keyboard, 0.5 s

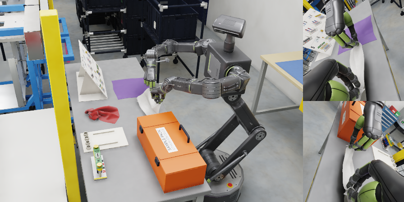R 42 1141 1870, 0 100 -1, -7 -1 -100, 0, tips 16 43 122, 24 55 124, 7 55 124, -10 43 56, -22 42 51. L 86 1144 1721, 0 100 1, 62 1 -78, 0, tips 16 -44 122, 24 -56 124, 6 -56 124, -10 -43 56, -22 -42 51. Base. Camera 1257, 2 55 83, 100 -3 0

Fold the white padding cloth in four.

R> r36 s1 e2 L> a6 r37 s3
